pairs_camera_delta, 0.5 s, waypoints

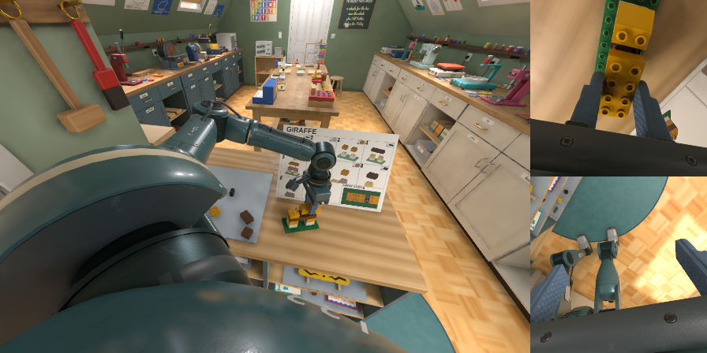R 437 236 121, 0 75 66, 64 51 -58, 110. L 153 103 604, 0 75 66, -16 -65 74, 30. Base. Head 50 41. Camera 573, 0 -75 -66

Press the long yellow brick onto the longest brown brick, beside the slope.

L: position x=-7 y=+5 z=+3 grip=-30 | base forward=+0 left=+0 turn_left=+0.0 | head pan=-0.2 tilt=+0.0
